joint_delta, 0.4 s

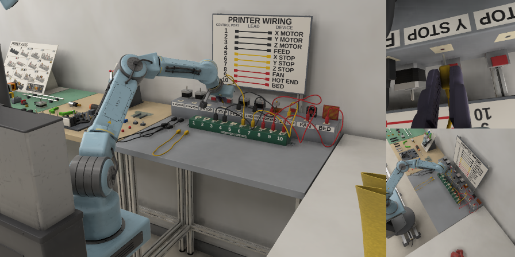R joints -23 52 -57 71 57 52 -59, 797 -39 962, 66 0 -75, 0 100 0, 11. Torso joints 399. Base. Camera -642 -770 1419, 80 49 -34, 52 -86 -1

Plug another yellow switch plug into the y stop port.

R498497506512515484490489 B500500500
